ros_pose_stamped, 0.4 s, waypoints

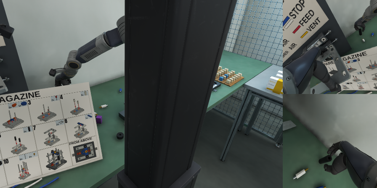R 622 -69 70, -1 0 -100, 98 19 -1, 38, tips 15 20 124, 24 73 125, 6 73 125, -10 40 66, -21 39 60. L 366 237 315, 0 0 -100, -100 2 0, 96, tips 16 23 117, 22 -117 118, 5 -116 120, -11 -116 117, -29 -109 99. Base. Camera -283 233 608, 62 -59 -52, -67 -74 5
right_pose: {position: {x: 0.6218, y: -0.0693, z: 0.0695}, orientation: {x: -0.636, y: -0.772, z: 0.002, w: 0.005}}
right_gripper: {position: 0.0384}
right_thumb: {thumb_x: 0.0148, thumb_y: 0.0200, thumb_z: 0.1241}
right_index: {index_x: 0.0240, index_y: 0.0733, index_z: 0.1250}
right_middle: {middle_x: 0.0065, middle_y: 0.0735, middle_z: 0.1251}
right_ring: {ring_x: -0.0096, ring_y: 0.0401, ring_z: 0.0663}
right_little: {little_x: -0.0213, little_y: 0.0387, little_z: 0.0596}
left_pose: {position: {x: 0.3664, y: 0.2366, z: 0.3149}, orientation: {x: 0.700, y: -0.714, z: -0.001, w: 0.000}}
left_gripper: {position: 0.0960}
left_thumb: {thumb_x: 0.0160, thumb_y: 0.0229, thumb_z: 0.1172}
left_index: {index_x: 0.0219, index_y: -0.1167, index_z: 0.1176}
left_middle: {middle_x: 0.0046, middle_y: -0.1157, middle_z: 0.1198}
left_ring: {ring_x: -0.0114, ring_y: -0.1158, ring_z: 0.1171}
left_little: {little_x: -0.0285, little_y: -0.1089, little_z: 0.0992}
base: {forward: 0.0000, left: 0.0000, turn_left: 0.000}

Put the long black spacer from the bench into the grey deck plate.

right_pose: {position: {x: 0.6221, y: -0.0691, z: 0.0665}, orientation: {x: -0.637, y: -0.771, z: 0.001, w: 0.003}}
right_gripper: {position: 0.0157}
right_thumb: {thumb_x: 0.0158, thumb_y: 0.0312, thumb_z: 0.1232}
right_index: {index_x: 0.0231, index_y: 0.0644, index_z: 0.1243}
right_middle: {middle_x: 0.0065, middle_y: 0.0628, middle_z: 0.1244}
right_ring: {ring_x: -0.0096, ring_y: 0.0401, ring_z: 0.0653}
right_little: {little_x: -0.0211, little_y: 0.0387, little_z: 0.0596}
left_pose: {position: {x: 0.3666, y: 0.2370, z: 0.3156}, orientation: {x: 0.700, y: -0.714, z: -0.001, w: -0.001}}
left_thumb: {thumb_x: 0.0100, thumb_y: 0.0089, thumb_z: 0.1212}
left_index: {index_x: 0.0219, index_y: -0.0928, index_z: 0.1245}
left_middle: {middle_x: 0.0035, middle_y: -0.1060, middle_z: 0.1216}
left_ring: {ring_x: -0.0114, ring_y: -0.1088, ring_z: 0.1191}
left_little: {little_x: -0.0285, little_y: -0.1090, little_z: 0.0993}
base: {forward: -0.0001, left: -0.0001, turn_left: 0.000}
